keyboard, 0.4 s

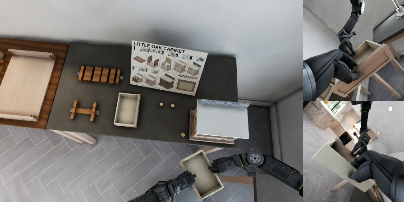R 307 1045 19, -47 88 -1, -83 -45 -34, 4, tips 10 30 104, 20 45 105, 3 47 104, -8 36 47, -18 35 43. L 194 1044 -29, 36 91 20, -85 40 -35, 9, tips 13 -26 103, 21 -47 106, 5 -47 105, -8 -34 53, -18 -33 48. Base. Camera 2087, 1 94 33, 100 -1 0

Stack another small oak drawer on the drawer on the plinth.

R> z2 thumb -2 -19 7 index 2 8 3 middle -2 12 7 L> x9 index 0 1 0 middle 1 1 0 ring 0 0 -1 little -1 0 -2
